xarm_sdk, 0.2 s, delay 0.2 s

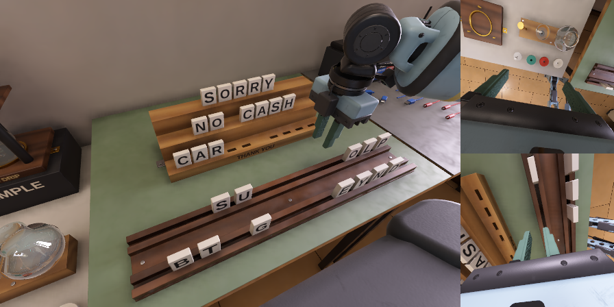R 430 -365 978, 1 1 -100, -100 1 -1, 24. L 402 381 1117, 0 0 -100, 0 -100 0, 110. Base. Head -24 46. Camera 195 -33 1290, 63 -28 -72, -41 -91 0
right.set_servo_cartesian([430.2, -364.8, 978.2, -179.6, 0.5, -90.5])
right.set_gripper_position(188)
left.set_servo_cartesian([402.4, 381.2, 1117.1, 179.9, 0.0, 0.0])
left.set_gripper_position(850)
base.move(0.0, 0.0, 0.0)
head.move(-24.1, 46.1)

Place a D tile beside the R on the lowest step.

right.set_servo_cartesian([378.5, -453.2, 971.4, -179.8, 0.3, -90.5])
left.set_servo_cartesian([402.4, 381.2, 1117.1, 180.0, 0.0, 0.0])
